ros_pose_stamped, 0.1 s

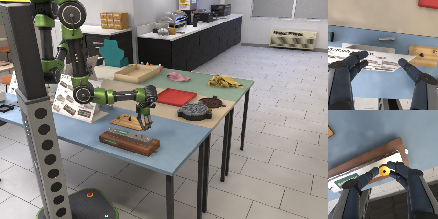R 388 -290 135, 0 1 -100, 9 -100 -1, 16, tips 0 -17 145, 12 16 146, -12 17 146. L 338 367 330, 35 13 -93, 40 -91 2, 68, tips 0 43 145, 12 -42 147, -12 -42 146. Base. Camera -406 -1579 902, 54 74 -40, 80 -60 -2
right_pose: {position: {x: 0.3877, y: -0.2896, z: 0.1350}, orientation: {x: -0.999, y: -0.046, z: -0.002, w: 0.006}}
right_gripper: {position: 0.0161}
right_thumb: {thumb_x: 0.0000, thumb_y: -0.0167, thumb_z: 0.1447}
right_index: {index_x: 0.0115, index_y: 0.0156, index_z: 0.1462}
right_middle: {middle_x: -0.0115, middle_y: 0.0175, middle_z: 0.1460}
left_pose: {position: {x: 0.3377, y: 0.3668, z: 0.3297}, orientation: {x: -0.960, y: -0.205, z: -0.189, w: 0.028}}
left_gripper: {position: 0.0680}
left_thumb: {thumb_x: 0.0000, thumb_y: 0.0435, thumb_z: 0.1453}
left_index: {index_x: 0.0115, index_y: -0.0415, index_z: 0.1467}
left_middle: {middle_x: -0.0115, middle_y: -0.0417, middle_z: 0.1465}
base: {forward: 0.0000, left: 0.0000, turn_left: 0.000}

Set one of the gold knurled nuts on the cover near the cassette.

right_pose: {position: {x: 0.3855, y: -0.3272, z: 0.1183}, orientation: {x: -0.999, y: -0.034, z: 0.000, w: 0.001}}
right_gripper: {position: 0.0016}
right_thumb: {thumb_x: 0.0000, thumb_y: -0.0086, thumb_z: 0.1418}
right_index: {index_x: 0.0115, index_y: 0.0093, index_z: 0.1441}
right_middle: {middle_x: -0.0115, middle_y: 0.0102, middle_z: 0.1433}
left_pose: {position: {x: 0.3378, y: 0.3668, z: 0.3297}, orientation: {x: -0.960, y: -0.205, z: -0.189, w: 0.029}}
left_gripper: {position: 0.0681}
left_thumb: {thumb_x: 0.0000, thumb_y: 0.0432, thumb_z: 0.1453}
left_index: {index_x: 0.0115, index_y: -0.0423, index_z: 0.1466}
base: {forward: 0.0001, left: -0.0002, turn_left: 0.000}
